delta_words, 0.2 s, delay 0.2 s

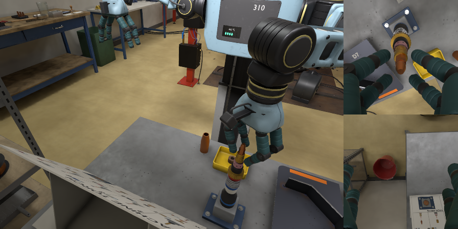R -185 207 724, 0 100 0, 88 0 -48, 112, tips 19 -66 131, 19 66 131, -19 66 131, -19 -66 131. L 158 314 299, 0 100 0, -52 0 86, 24, tips 19 20 131, 19 -20 131, -19 -19 131, -19 19 131. Base. Camera 554, 0 59 81, 100 0 0

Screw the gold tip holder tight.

R right 0 tipaway 0t500500500i500500500m500500500r500500500 L left 18 away 8 ccw 65 close 1t500500500i500500500m500499500r500500500 B500500500
